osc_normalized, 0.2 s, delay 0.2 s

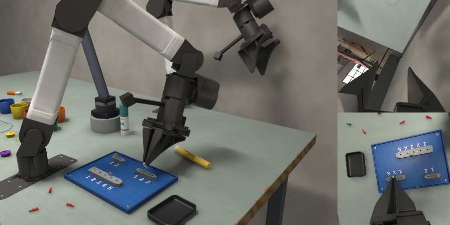R 291 -179 49, -2 -42 -91, -100 9 -2, 4. L 366 305 170, 62 -28 -73, 13 96 -26, 75. Camera 657 -656 361, -51 79 -32, 84 54 0

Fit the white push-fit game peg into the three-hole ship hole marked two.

[-0.002, 0.001, -0.034, -0.006, 0.006, -0.001, 1.00, 0.000, 0.000, 0.000, 0.000, 0.000, 0.000, -1.00]
